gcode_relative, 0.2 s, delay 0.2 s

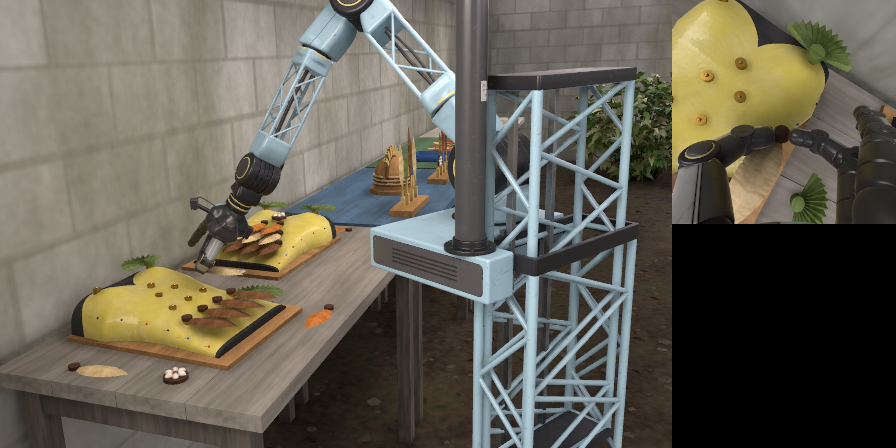R 655 380 914, 43 41 -80, 83 -54 17, 16, tips 0 -23 158, 30 99 175, 0 16 160, -30 108 170. Base. Camera -791 1042 1399, 77 -58 -25, -61 -79 -4

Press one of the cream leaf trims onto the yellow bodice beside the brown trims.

G91 G1 X-29.7 Y4.5 Z-3.9 A0.1 B-0.2 C-0.4 S1.5
M100 (thumb) 0.0 -4.5 2.6
M100 (index) 0.0 -3.2 1.5
M100 (middle) 0.0 7.4 5.9
M100 (ring) 0.0 -3.0 1.6
